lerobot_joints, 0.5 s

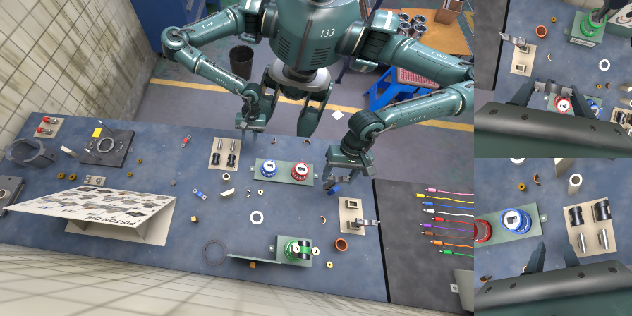R joints 98 35 -112 124 62 -67 81, 417 -86 930, 36 10 -93, 27 -96 0, 32. L joints 116 50 -113 109 85 -77 73, 501 243 1045, 33 10 -94, 26 -97 -2, 66. Torso joints 414. Base. Camera 814 56 1697, -37 -19 -91, -38 92 -4
{"right_j1.pos": 97.7, "right_j2.pos": 34.9, "right_j3.pos": -111.8, "right_j4.pos": 123.9, "right_j5.pos": 62.4, "right_j6.pos": -67.0, "right_j7.pos": 80.7, "right_grip.pos": 29, "left_j1.pos": 115.8, "left_j2.pos": 50.1, "left_j3.pos": -112.6, "left_j4.pos": 109.3, "left_j5.pos": 84.9, "left_j6.pos": -77.1, "left_j7.pos": 73.1, "left_grip.pos": 60, "t1.pos": 413.7, "forward.pos": 0.0, "left.pos": 0.0, "turn_left.pos": 0.0}

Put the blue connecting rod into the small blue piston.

{"right_j1.pos": 96.9, "right_j2.pos": 54.5, "right_j3.pos": -118.9, "right_j4.pos": 134.6, "right_j5.pos": 50.9, "right_j6.pos": -62.7, "right_j7.pos": 75.0, "right_grip.pos": 29, "left_j1.pos": 111.7, "left_j2.pos": 27.8, "left_j3.pos": -108.6, "left_j4.pos": 106.2, "left_j5.pos": 86.0, "left_j6.pos": -77.8, "left_j7.pos": 92.1, "left_grip.pos": 49, "t1.pos": 415.9, "forward.pos": 0.0, "left.pos": 0.0, "turn_left.pos": 0.0}
